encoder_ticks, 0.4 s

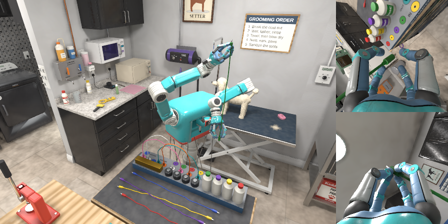R joints 153 65 -89 103 17 -64 -40, 370 -138 1735, 67 8 74, 44 75 -49, 7, tips 0 -6 122, 16 0 123, 0 15 122, -6 0 123. L joints 130 23 -83 99 -90 67 -54, 378 -130 1191, 53 -28 -80, -83 -35 -43, 44, tips 0 28 123, 29 0 123, 0 -29 123, -28 0 124. Torso joints 469. Base. Camera 1021 -964 1923, -72 50 -48, 58 82 -1
3790,2792,1034,3217,2239,1317,1597,7,0,-6,122,16,0,123,0,15,122,-6,0,123,3530,2310,1109,3177,1027,2812,1439,44,0,28,123,29,0,123,0,-29,123,-28,0,124,469,0,0,2048

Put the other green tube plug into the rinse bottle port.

3790,2791,1034,3217,2238,1317,1597,0,0,2,118,3,0,116,0,3,116,9,0,114,3527,2309,1107,3173,1024,2809,1436,42,0,26,123,27,0,123,0,-26,123,-26,0,124,469,0,0,2048
